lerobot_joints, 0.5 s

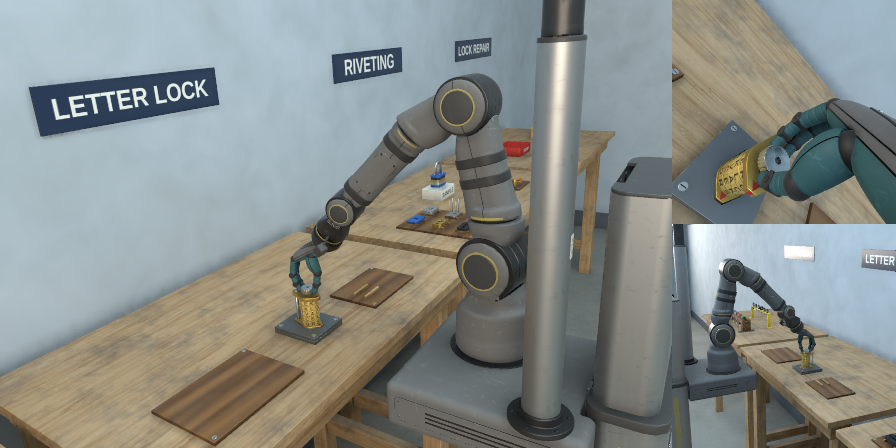R joints 10 4 10 131 -12 8 13, 460 8 102, -1 0 -100, 100 -4 -1, 23, tips 13 22 104, 20 57 105, 5 57 105. Torso joints 567. Base. Camera -214 835 595, 55 -77 -32, -83 -56 -7
{"j1.pos": 9.8, "j2.pos": 3.9, "j3.pos": 9.6, "j4.pos": 131.2, "j5.pos": -12.1, "j6.pos": 8.4, "j7.pos": 13.4, "grip.pos": 28, "thumb_x.pos": 13.2, "thumb_y.pos": 21.7, "thumb_z.pos": 104.5, "index_x.pos": 20.2, "index_y.pos": 56.9, "index_z.pos": 105.1, "middle_x.pos": 5.3, "middle_y.pos": 57.4, "middle_z.pos": 105.5, "t1.pos": 566.7, "forward.pos": 0.0, "left.pos": 0.0, "turn_left.pos": 0.0}

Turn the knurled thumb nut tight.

{"j1.pos": -19.5, "j2.pos": 7.8, "j3.pos": -8.9, "j4.pos": 126.2, "j5.pos": -54.5, "j6.pos": 31.8, "j7.pos": 92.4, "grip.pos": 10, "thumb_x.pos": 13.7, "thumb_y.pos": 33.1, "thumb_z.pos": 101.4, "index_x.pos": 19.1, "index_y.pos": 51.5, "index_z.pos": 104.4, "middle_x.pos": 5.2, "middle_y.pos": 51.0, "middle_z.pos": 103.5, "t1.pos": 566.3, "forward.pos": 0.0, "left.pos": -0.1, "turn_left.pos": 0.0}
